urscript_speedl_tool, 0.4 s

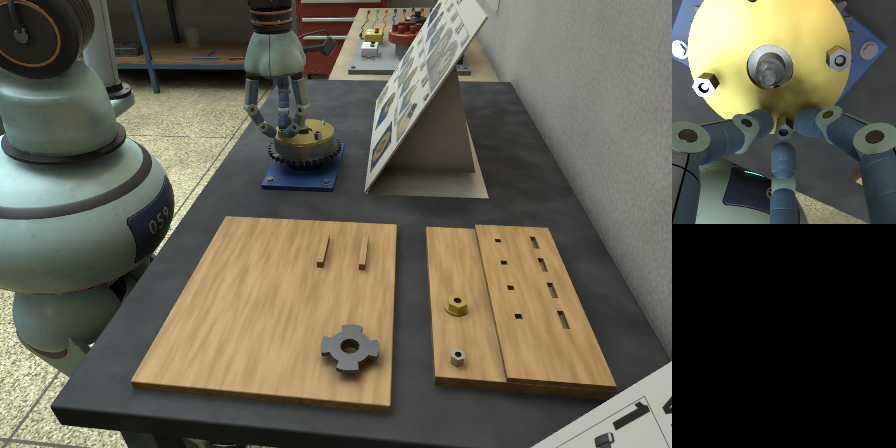R -97 297 718, -1 100 0, -6 0 -100, 18, tips 0 -17 146, 15 8 147, -15 8 147. Base. Camera 1246, -2 57 82, 100 3 0

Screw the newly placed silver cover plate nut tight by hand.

speedl(in_tool([0.000, 0.000, -0.001, -0.01, -0.01, -2.20]), a=5)
rq_move(222)
set_thumb([0.000, 0.000, 0.000])
set_index([0.000, 0.000, 0.000])
set_middle([0.000, 0.000, 0.000])
set_base([0.000, 0.000, 0.000])
